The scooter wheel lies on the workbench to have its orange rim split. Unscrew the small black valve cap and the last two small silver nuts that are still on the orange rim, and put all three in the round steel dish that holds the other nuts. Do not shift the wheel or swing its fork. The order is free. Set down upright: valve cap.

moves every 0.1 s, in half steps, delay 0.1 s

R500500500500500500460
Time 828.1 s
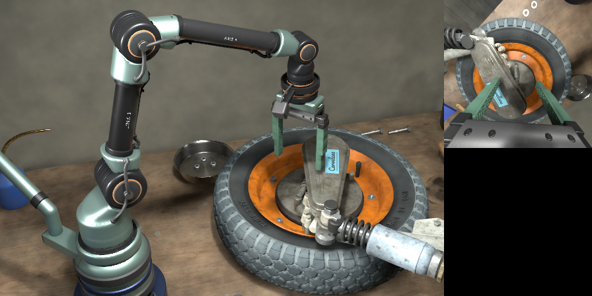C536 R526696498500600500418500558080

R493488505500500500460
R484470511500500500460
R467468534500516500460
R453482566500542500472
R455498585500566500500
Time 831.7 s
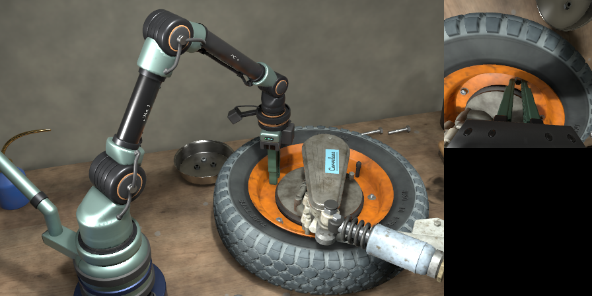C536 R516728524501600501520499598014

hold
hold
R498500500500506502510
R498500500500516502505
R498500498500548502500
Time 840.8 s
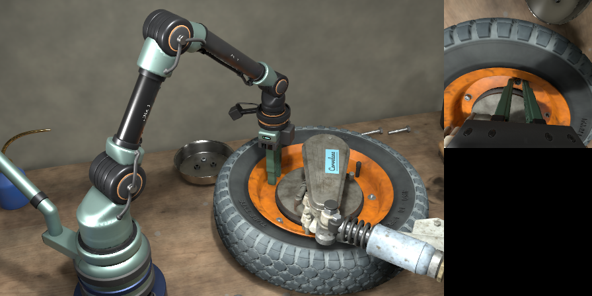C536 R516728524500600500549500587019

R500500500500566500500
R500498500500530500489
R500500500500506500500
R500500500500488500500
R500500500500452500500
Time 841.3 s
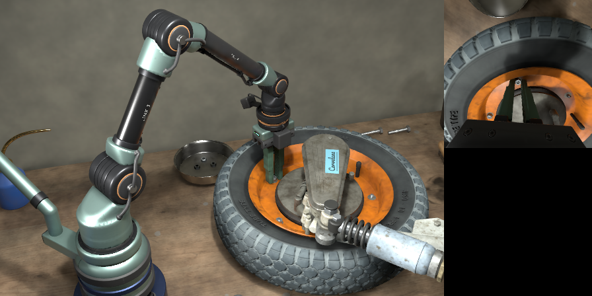C536 R516727524500600500584500554013

R502500500500416500500
R502500502500398500495
R500500502500402500500
R500500500500434500504
R500500500500470500510
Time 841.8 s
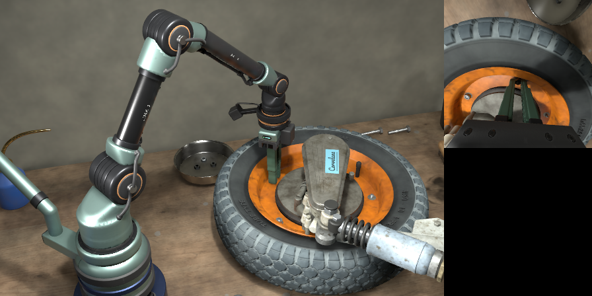C536 R516727524500600500526500597012

R500500500500494502507
R500500500500512502500
R500500500500548500500
R498500498500584500500
R498500498500600500500
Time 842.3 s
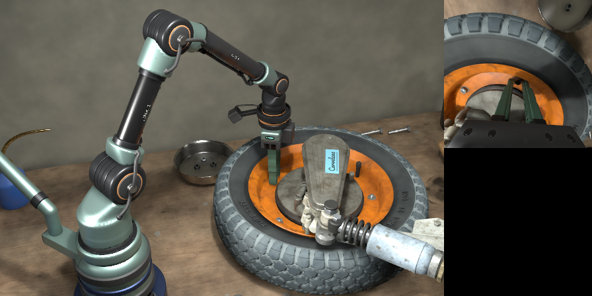C536 R516727524500600500533500594019

R498500498500598500500
R500500500500566500500
R500500500500530500489
R500500500500506500500
R500500500500488500500
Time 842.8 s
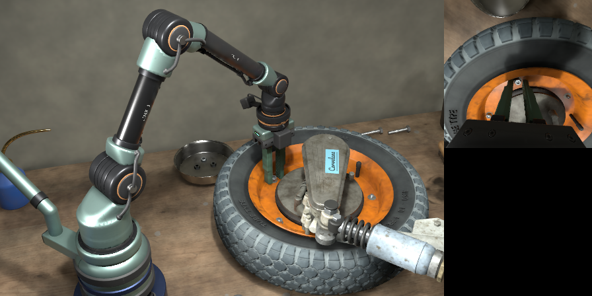C536 R516727524500600500585500553013

R500500500500452500500
R502500500500416500500
R502500502500400500495
R500500502500402500500
R500500500500434500504
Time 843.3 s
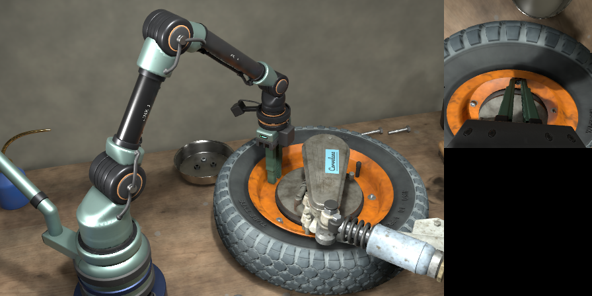C536 R516727524500600500540500592012

R500500500500470500510
R500500500500494502507
R500500500500512502500
R500500500500548500500
R498500498500584500500
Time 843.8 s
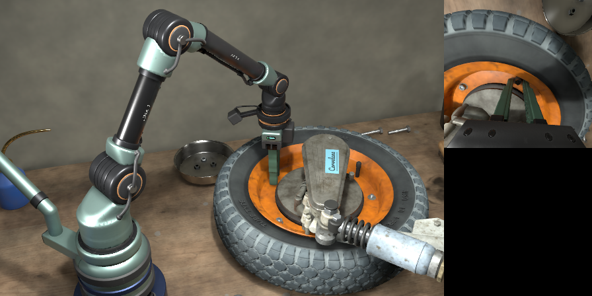C536 R516727524500600500526500597019

R498500498500602500500
R500500498500598500500
R500500500500566500500
R500500500500530500489
R500500500500506500500
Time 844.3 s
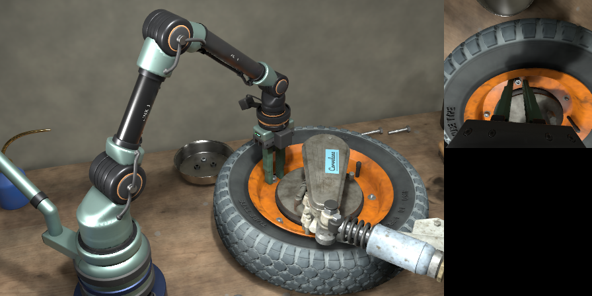C536 R516727524500600500584500554019

R500500500500488500500
R500500500500452500500
R502500502500416500500
R502500502500398500495
R500500502500402500500
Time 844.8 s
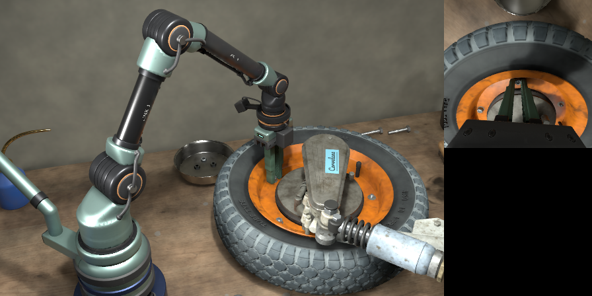C536 R516727524500600500556500583012

R500500500500434500504
R500500500500470500510
R500500500500494500507
R500500500500512500500
R500500500500548502500
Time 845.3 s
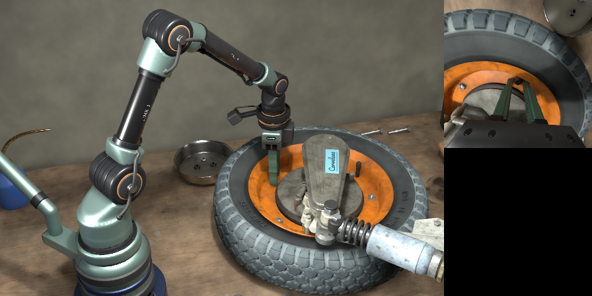C536 R516727524500600500519500598022

R498500498500584502500
R498500498500600500500
R498500498500598500500
R500500500500566500500
R500500500500530500489
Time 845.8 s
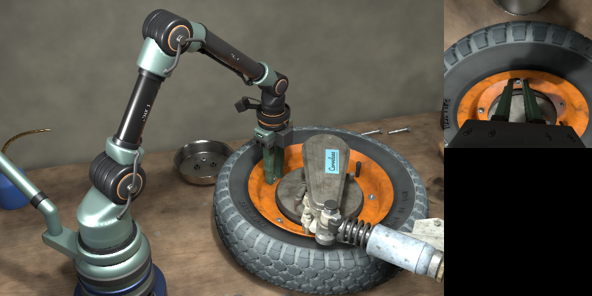C536 R516727524500600500577500564019

R500500500500506500500
R500500500500488500500
R500498500500452500500
R502498500500416500500
R502498502500394500495
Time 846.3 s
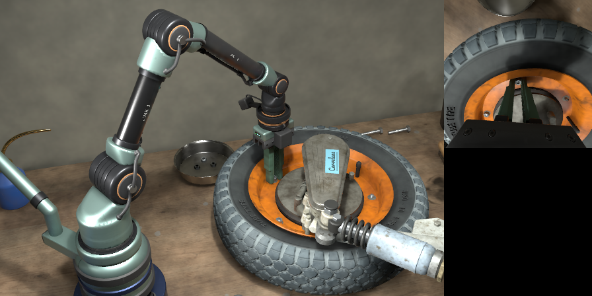C536 R516727524500600500576500565013

R500498502500396500500
R500498500500432500504
hold
hold
hold
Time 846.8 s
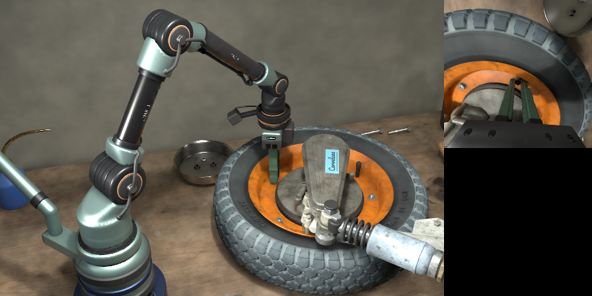C536 R516727524500600500518500598012

hold
hold
R500500500500504500510
R500500500500514500507
R500500500500546502500
R498500500500582502500
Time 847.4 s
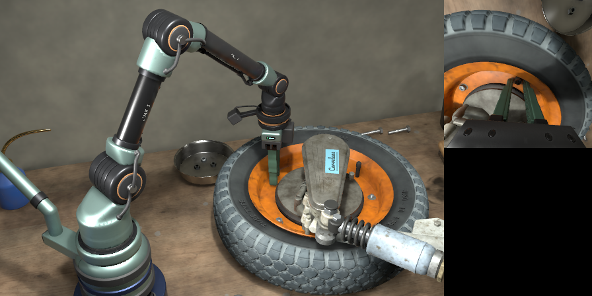C536 R516727524500600500527500596019

R498500498500600500500
R498500498500598500500
R500500500500566500500
R500500500500532500489
R500500500500506500500
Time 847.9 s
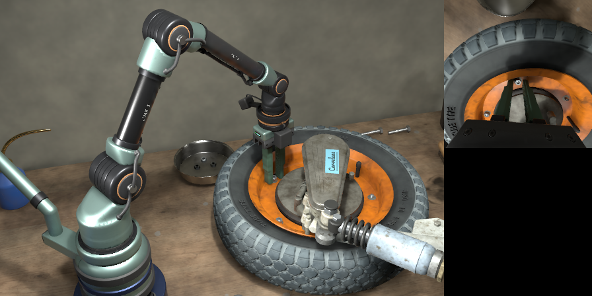C536 R516727524500600500583500556019

R500500500500488500500
R502500500500452500500
R502500500500416500495
R502500502500400500500
R502500502500402500504
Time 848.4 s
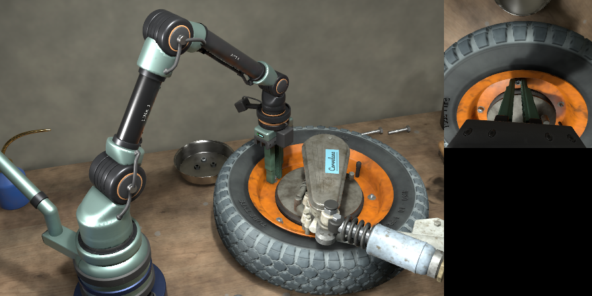C536 R516727524500600500556500583012

R500500500500434500500
R500500500500470500510
R500500500500494500507
R500500500500512500500
R500500500500548500500
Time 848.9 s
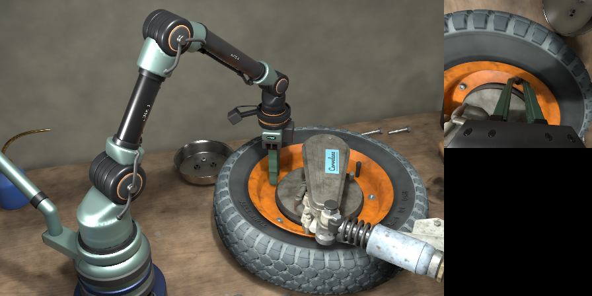C536 R516727524500600500520500598020

R500500498500584500500
R498500498500602500500
R498500498500598500500
R500500500500566500500
R500500500500530500489
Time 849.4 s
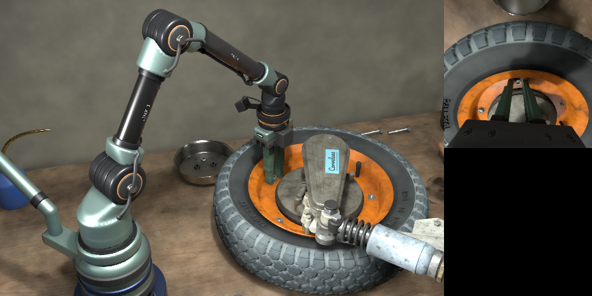C536 R516727524500600500581500559019

R500500500500504500500
R500500500500488500500
R502500502500452500500
R502500502500416500500
R502500502500398500500
